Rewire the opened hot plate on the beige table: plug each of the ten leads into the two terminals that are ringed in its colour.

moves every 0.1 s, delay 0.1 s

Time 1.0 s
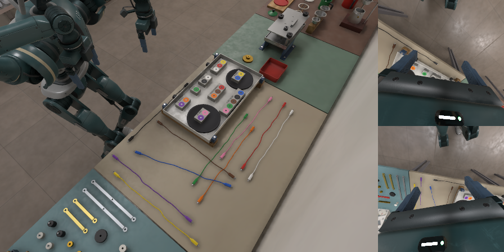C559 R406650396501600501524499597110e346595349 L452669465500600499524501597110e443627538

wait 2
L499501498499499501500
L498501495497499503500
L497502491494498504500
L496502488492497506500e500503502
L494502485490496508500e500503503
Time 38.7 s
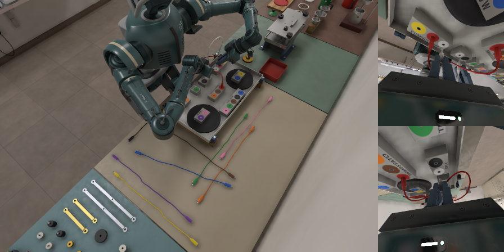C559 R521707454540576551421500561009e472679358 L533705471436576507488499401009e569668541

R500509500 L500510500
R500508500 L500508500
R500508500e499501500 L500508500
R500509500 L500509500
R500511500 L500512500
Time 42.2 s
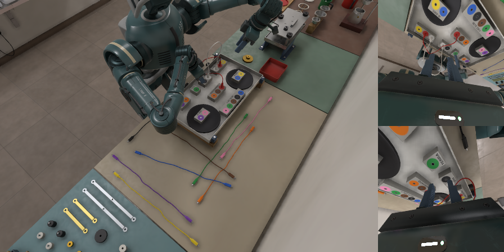C559 R510704440533592520449500586032e475664357 L551667451464593509476500403032e573642517

R496502496497505505500 L507508482498502496500e498491489
L504504492499501497500e498493495
R499500499
L500501500
R500500500
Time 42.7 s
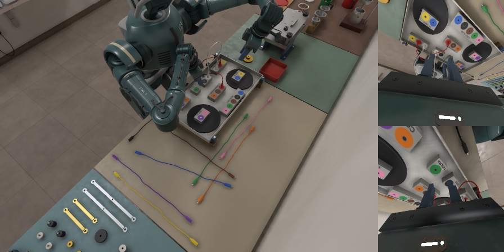C559 R509705439529595514454500589032e476663358 L554670444470595508474500404032e572638511

hold
B499496496
B498489489
B497481482
B497475476
B496471472
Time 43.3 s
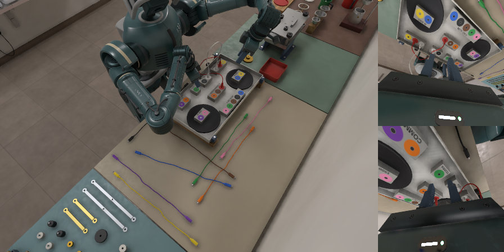C559 R503705432529595513458501591032e465663352 L548670436470595509470500405032e569638500

B495469470
B495469471
B495472473
B496477477
B497482482
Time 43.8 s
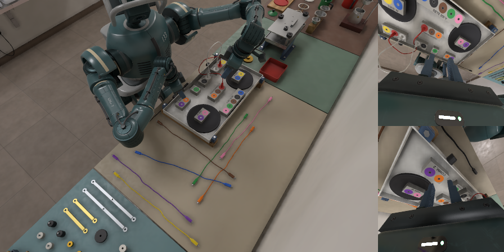C559 R486705416531595510468500595032e440663341 L531670415471595513459500409032e559638477

B499489489
hold
hold
hold
hold
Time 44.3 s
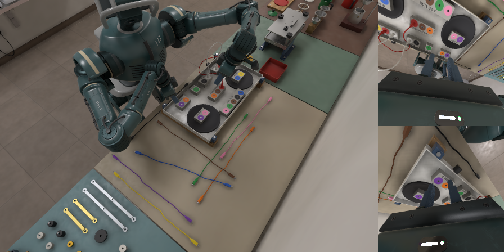C559 R482705413531595509471500596032e436663339 L527670410472595513457500410032e557638473

hold
hold
R497500498500502502500 L502502499499501499500
R492501496499504504500 L505505497498501497500
R487502493498508507500 L508510494497502494500
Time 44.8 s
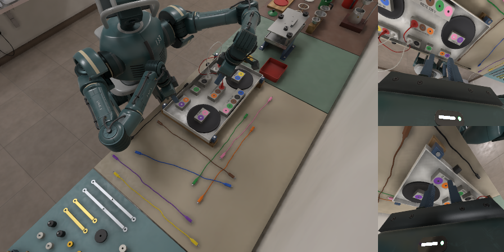C559 R481705412529595508473500596032e435662339 L528671410473596512456499410032e557638473

R481504491498511510500 L511514492495504491500
R478504489498513511500 L513516490494505489500
R478504488498513512500 L514517488494504489500
R478504488499514513500 L514518487494504490500
R480504489500514513500 L513517486494505490500
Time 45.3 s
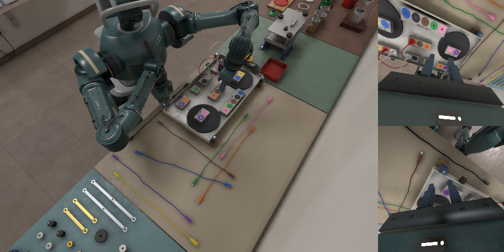C559 R470707406511599500495500600032e433661338 L534679404491600504450499413032e558640472

R482504490500513513500 L511517484493505489500
R482504490501514513500 L511517482493504489500e500501497
R484505491502514512500 L510517481493504490500
R486505491502513512500 L509516478492504490500
R489505492503513512500 L508517476492504490500
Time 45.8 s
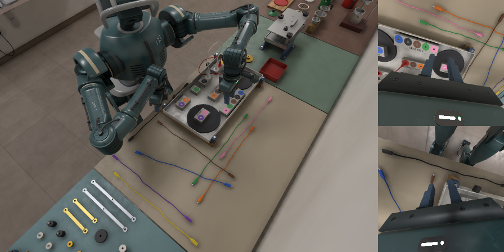C559 R460709401487599503521500598032e428663335 L541689395511599492443500418032e558642469

R491505493504514512500 L507517473492505490500
R493505494504514512500 L505518471492505490500
R495505494505513512500 L504517469492504490500
R497505495505513511500 L503517466492504491500
R499505495506514511500 L502517463491504491500e493505478
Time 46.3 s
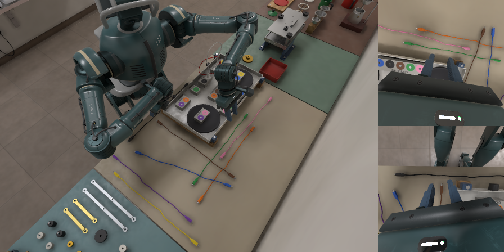C559 R456712397467593518546500589032e422667334 L544698379528593476436500423032e556647459

R501505496507514511500 L502517461491504491500
R503505497507514510500 L501516459491505490500
R505506498507513509500 L499516458491505491500
R506506497508513509500 L498516456491504491500
R507505498509514509500 L498517454490504491500
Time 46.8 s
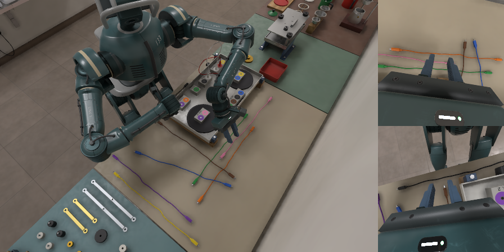C559 R457715395457581540568500574032e417673333 L544708356541581459429500429032e550652445

R508505498509514509500 L497517454490504492500
R509505499509512507500 L497515456491504493500
R508504499508511506500 L497513459492504493500
R506503499506509504500 L498510469493503495500
R504502500504505502500 L499506481495502497500
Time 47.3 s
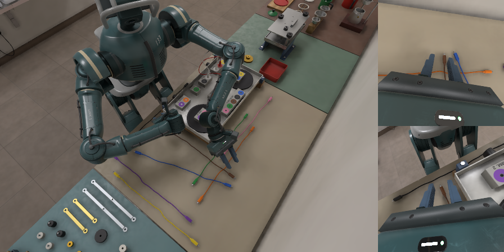C559 R462717394458568561582500557032e415678334 L543716334548568445425500434032e541660432

R502501501502502501500 L500502492
L500501498
R500500500
hold
hold
R499504499500500500494 L501505500500500500491
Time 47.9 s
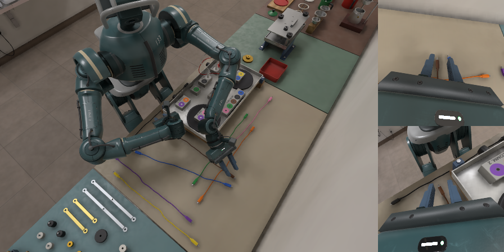C559 R463718394460564565585500552032e414679334 L543718329549564441423499436032e539663430

R498509499499501500500 L501510500
R498513499 L500515500501500499500
R498515499500501500500 L500517501
R498516499 L500517501500500500500
R499515500 L501515500
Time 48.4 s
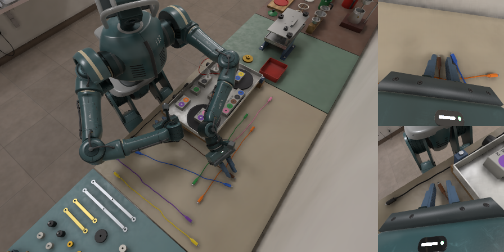C559 R462725394461565566586500551026e412682334 L543725329549564441423500436023e538667429

R500511500 L500511500
R500507500 L500507500
R500503500
hold
hold
R500503500500500500474 L500502500500500501477
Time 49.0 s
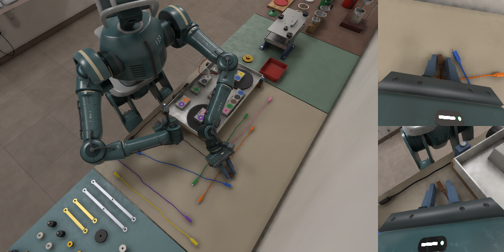C559 R462727394461564566586500551026e412684335 L543729329549564441423500436023e537669429

hold
R500503500499500500500
hold
hold
hold
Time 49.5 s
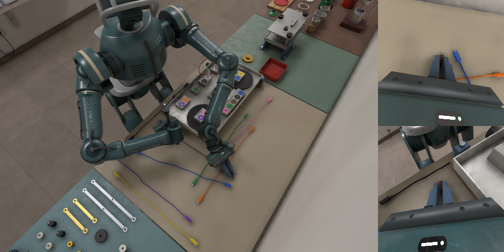C559 R462727394461564566586500551009e412684335 L543729329549564441423500436009e537669429

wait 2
R499498500497500499500e500493498 L499497500502500502500
R500491499495499497500 L499491501505499504500
R504478500492497495500 L501480505508497506500
R508469502489496493500 L501473510510495508500e501478499
R512466506488493492500 L502474518510492509500
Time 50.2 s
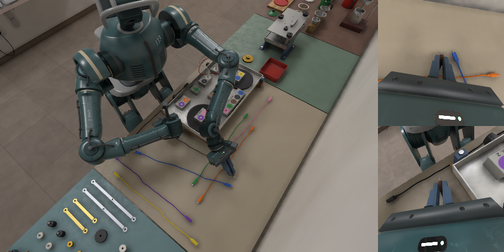C559 R463719394464575556584500554009e415676333 L543721332545574451426500432009e537663429

R517467509488490492500 L504479525510489510500
R520474512489489492500 L506484529510488511500
R521482513490488491500 L506489531510487511500
R522489513490488490500 L506492531509487511500
R522493513490489489500 L506492531509487512500
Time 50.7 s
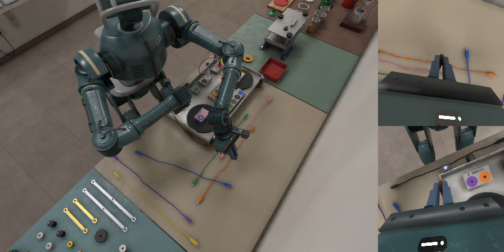C559 R474706400469590531571500571009e433664338 L546713347536590475443500418009e542656433

R522495513490489489500 L506493531508488513500e510493512
R522495512491489489500 L506493531507488512500
R522495512492489488500 L506492532507488512500
R522495513492489488500 L506493532506487513500
R522495513493489488500e518484515 L506493531505487514500
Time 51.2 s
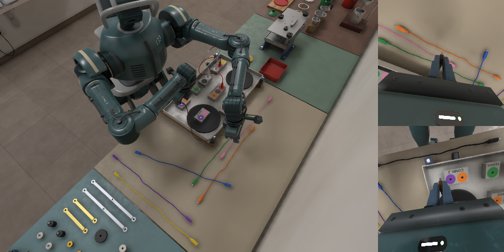C559 R486703407485598509554501584009e446657346 L549708365517598493465500406009e549654442

R522495513493488487500 L506493531505488514500
R522495513494488487500 L506492532504488514500
R521495513494489487500 L505493532504487514500
R522495513495489486500 L505493532503487515500
R522495513496488486500 L506493531502488515500e512502529
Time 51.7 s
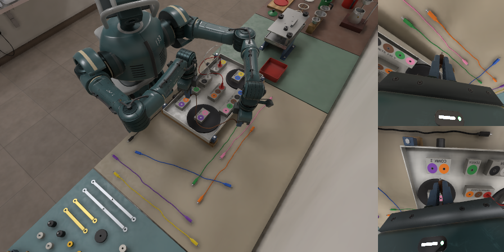C559 R497701414507600497536501593009e453651352 L551704381493600501486500401009e554656453

R522494513496489486500 L506493531501488514500
R522495512496489486500 L505493531501488514500
R521495512497489486500 L505493532500488515500
R521494513498489486500 L506492531499488515500
R522494514499488486500 L506492531499487514500
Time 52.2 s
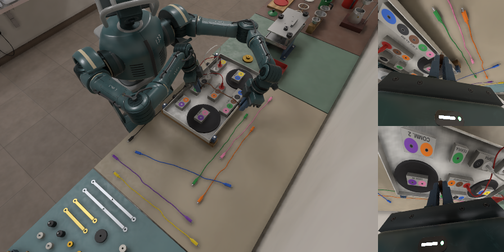C559 R511698422537593494513501599009e457647358 L555700400463593495512500401009e561659475

R522495513499488486500 L505493531498488514500
R522495513500489485500 L505493532497488515500
R522496513501489485500 L505494531497488514500
R521500511501490488500 L501498524497490512500
R521505509501493491500 L497503517497492509500
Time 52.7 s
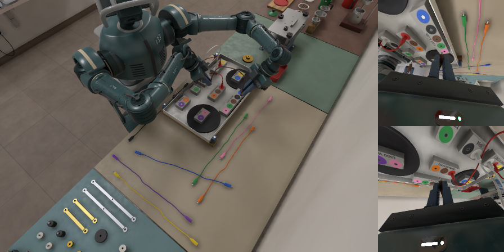C559 R523696429560580504492501600009e458650358 L557696417443580480534500406009e561663496

R521513506501496494500 L491511507498495505500
R519517504500498497500 L486518500499498503500
R514515502 L488516496
R508510501 L492510497e500500501
R503505500 L496505499
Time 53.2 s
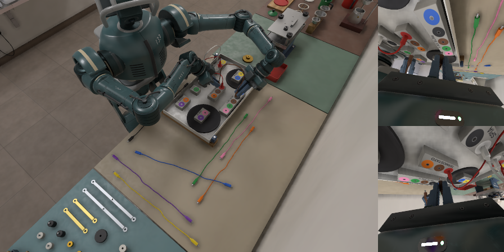C559 R532703431564577507488501599009e461656361 L551703418440576475539501408009e560666501

R501501500
L500500500
hold
hold
hold
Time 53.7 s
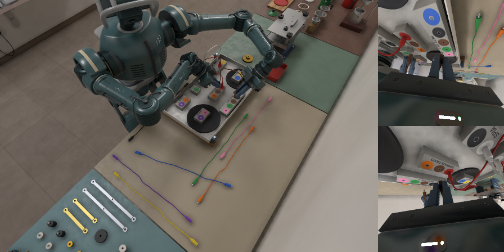C559 R532703431564577507488501599009e461657361 L551704418440576475539500408009e560666501

R499505501501500500500e500501500 L500505500501500498500
R499510502e500502500 L501510500501500496500
R499511501 L500512501
R500510500 L500510501500500499500
R500509500 L500509500
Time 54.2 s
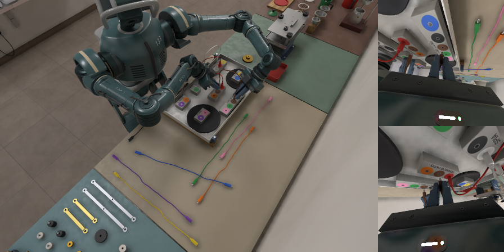C559 R532708431564577508488500599009e461658361 L551708418443579476539500408009e560667501

R500508500 L500508499
R500508500 L501508500
R500509500 L501509500
R500512501 L500514500e500499500
R500516500 L500518500e500501499
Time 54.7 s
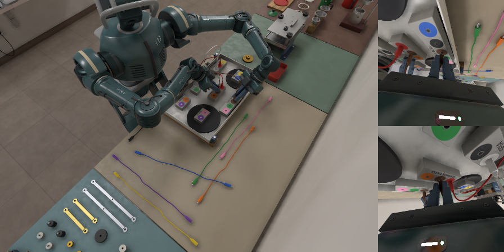C559 R532711431565575507488500599009e462661361 L551711418443578475539499408009e560667501

R499515501 L500519500
L500513499
hold
hold
hold
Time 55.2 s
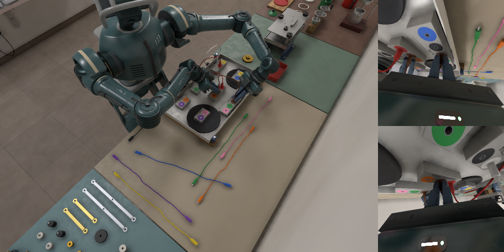C559 R532712431566575507488501599009e462662361 L551713418442578475538499408009e560668501

hold
R500505500501499502500 L500506499
R500501500501500501500 L500501500500500500500
R500500500501500500500 L500500500
R500500500500500500510 L500500500500500499510
R500500500500500500507 L500500499500500499507
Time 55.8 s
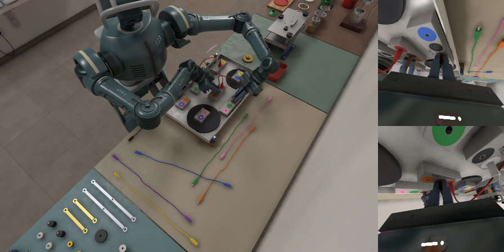C559 R532712431566575508488500599013e461662361 L551713418443578476538499408010e559668502

L500500500500500500500
L500500500
R499499500 L501499500
R496496500 L503496501
R492491499 L507490503
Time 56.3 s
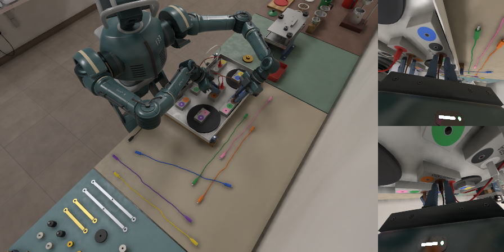C559 R531711431566575508488500599016e461661360 L552712418443578476538499408016e559668501

R485483498 L514482506
R480476497 L518475507
R480471497499498503500 L517469507501499498500
R485468497499496506500 L513466506503497495500
R492464498498493510500 L508460504504495491500
